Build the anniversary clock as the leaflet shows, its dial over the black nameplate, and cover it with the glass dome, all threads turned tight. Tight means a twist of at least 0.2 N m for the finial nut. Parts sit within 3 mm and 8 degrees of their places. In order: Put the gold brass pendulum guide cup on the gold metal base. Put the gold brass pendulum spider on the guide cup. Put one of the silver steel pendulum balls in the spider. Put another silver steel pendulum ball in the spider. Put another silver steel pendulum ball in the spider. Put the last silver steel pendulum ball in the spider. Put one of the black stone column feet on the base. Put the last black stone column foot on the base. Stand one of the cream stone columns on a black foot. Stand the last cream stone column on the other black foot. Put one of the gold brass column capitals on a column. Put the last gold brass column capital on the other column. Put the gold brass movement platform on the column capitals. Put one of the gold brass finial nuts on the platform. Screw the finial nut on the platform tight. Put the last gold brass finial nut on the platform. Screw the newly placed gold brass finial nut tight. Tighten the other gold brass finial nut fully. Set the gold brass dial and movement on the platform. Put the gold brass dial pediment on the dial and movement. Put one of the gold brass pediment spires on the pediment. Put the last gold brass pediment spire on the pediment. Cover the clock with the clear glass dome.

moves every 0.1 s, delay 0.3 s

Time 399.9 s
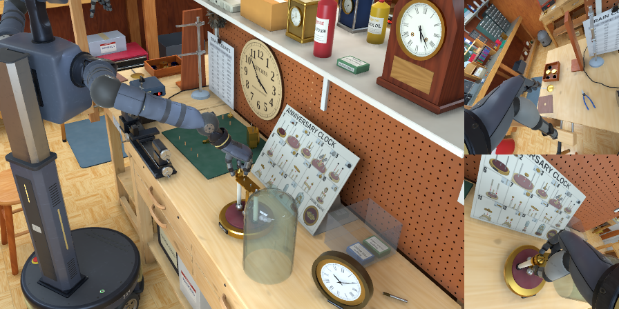C533 R507738585500600500599500515015t514525625i515568626m507543570r490541560l478540555e410660569 L355668798500600500452500412096t515512623i521394624m504394625r487393622l472396602e270656778

R500500501500459500500
R500500500499457500500r500500502l501500501
R500500500499457500500
R499500500500457500500
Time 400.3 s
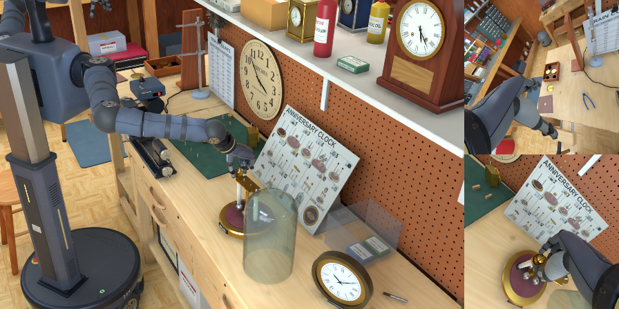C533 R507738585500600500579500561016t514525625i515569626m506543573r490540565l478540558e412679568 L355668797500600500452500412096t515512623i521394624m504394625r487393622l472396602e270656778

R499500500500456500500l500499501
R500500500499459501500
R500500500499475501500
hold
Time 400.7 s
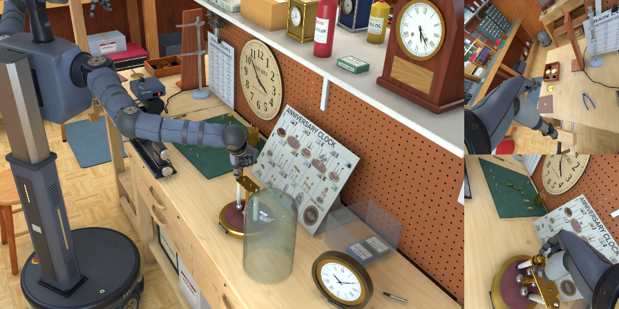C533 R507738586501600500526499597016t514525625i515569626m506544574r490540566l479540559e427685575 L355668798500600500452500412096t515512623i521394624m504394625r487393622l472396602e270656778

hold
Rt501505500i500495500
R500500500499500500500t501506500
Ri500494500
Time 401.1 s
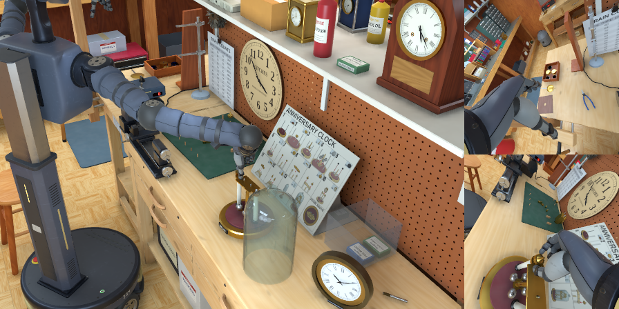C533 R507738586500600501487499599016t514525625i515569626m506544574r490540566l478539560e440684583 L355668798500600500452500412096t515512623i521394624m504394625r487393622l472396602e270656778

Rt500500499i500494500
Rt500503499i500497499
Rt500509498i501493498m500500499r500500498l501501499
Rt501515496i502489496m500500497r500500497l501501497
